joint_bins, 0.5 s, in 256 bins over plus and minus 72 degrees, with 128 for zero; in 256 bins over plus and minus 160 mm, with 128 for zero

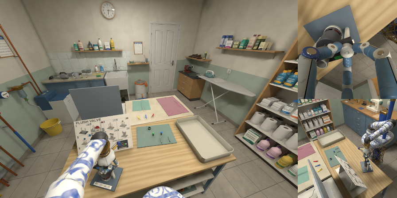R joints -96 57 -81 112 61 71 159, 380 274 973, 0 0 -100, -97 -22 0, 21, tips 0 -19 147, 14 10 147, -16 9 147. Torso joints 575. Base. Camera 27 129 1624, 83 -22 -51, -25 -97 0

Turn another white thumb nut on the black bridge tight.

131 114 139 128 115 116 52 53 128 123 129 133 131 129 122 131 129 128 128 128 128
